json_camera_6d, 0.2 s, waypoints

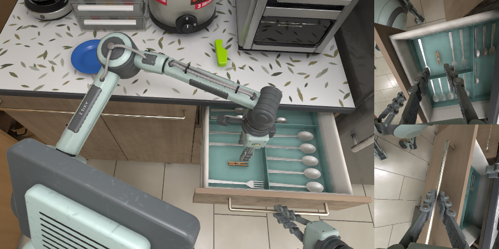R 270 257 713, -34 -18 93, 5 -98 -17, 10. L 167 71 723, 2 45 89, 4 -89 45, 40. Camera 847, 2 -45 -89
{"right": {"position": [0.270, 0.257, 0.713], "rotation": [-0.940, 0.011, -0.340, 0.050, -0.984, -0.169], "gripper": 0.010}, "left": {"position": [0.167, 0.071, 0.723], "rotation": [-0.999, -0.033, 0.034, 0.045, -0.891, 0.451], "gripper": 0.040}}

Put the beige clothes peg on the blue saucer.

{"right": {"position": [0.272, 0.257, 0.714], "rotation": [-0.941, 0.011, -0.339, 0.049, -0.985, -0.167], "gripper": 0.000}, "left": {"position": [0.179, 0.086, 0.764], "rotation": [-0.998, -0.026, 0.052, 0.046, -0.895, 0.444], "gripper": 0.040}}
